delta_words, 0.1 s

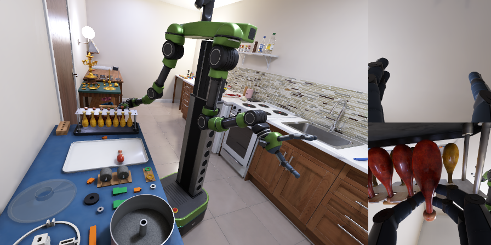R -441 524 1311, 25 -1 -97, 97 1 25, 10, tips 0 -15 144, 12 15 146, -12 9 146. L 464 275 491, 47 -8 -88, 4 100 -7, 126, tips 0 75 145, 12 -74 147, -12 -74 147. Base. Camera 652, 6 39 92, 99 -15 0

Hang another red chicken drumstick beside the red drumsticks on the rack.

R right 2 near 4 tipaway 0 close 10t500521490i500482492m500484493 L right 0 B500500500
